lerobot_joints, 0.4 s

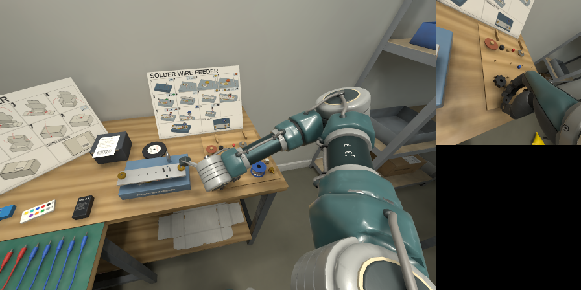R joints 96 59 -121 133 47 -96 136, 412 -245 21, 0 -1 -100, 56 -83 0, 11, tips 15 28 124, 24 53 125, 7 54 125, -10 41 63, -21 39 57. Torso joints 608. Base. Head -31 44. Camera 122 -46 553, 61 -37 -70, -52 -86 0
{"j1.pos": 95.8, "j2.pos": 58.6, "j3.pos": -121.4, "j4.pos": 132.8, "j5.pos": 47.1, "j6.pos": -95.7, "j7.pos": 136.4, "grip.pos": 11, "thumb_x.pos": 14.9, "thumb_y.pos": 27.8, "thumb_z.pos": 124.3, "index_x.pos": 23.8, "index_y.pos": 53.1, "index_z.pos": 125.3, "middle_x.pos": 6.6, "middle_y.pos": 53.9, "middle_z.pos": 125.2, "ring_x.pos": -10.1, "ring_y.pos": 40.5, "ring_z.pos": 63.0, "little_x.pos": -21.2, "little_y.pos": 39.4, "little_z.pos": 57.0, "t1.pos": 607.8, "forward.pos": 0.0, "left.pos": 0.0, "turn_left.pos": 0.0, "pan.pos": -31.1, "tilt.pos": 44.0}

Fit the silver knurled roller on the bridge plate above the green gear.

{"j1.pos": 98.2, "j2.pos": 58.1, "j3.pos": -118.8, "j4.pos": 133.6, "j5.pos": 50.8, "j6.pos": -97.4, "j7.pos": 134.3, "grip.pos": 0, "thumb_x.pos": 15.8, "thumb_y.pos": 44.4, "thumb_z.pos": 120.3, "index_x.pos": 21.4, "index_y.pos": 44.4, "index_z.pos": 122.4, "middle_x.pos": 5.4, "middle_y.pos": 45.7, "middle_z.pos": 121.3, "ring_x.pos": -10.1, "ring_y.pos": 40.5, "ring_z.pos": 59.1, "little_x.pos": -20.9, "little_y.pos": 39.7, "little_z.pos": 54.1, "t1.pos": 607.8, "forward.pos": 0.1, "left.pos": 0.0, "turn_left.pos": 0.0, "pan.pos": -31.0, "tilt.pos": 44.0}
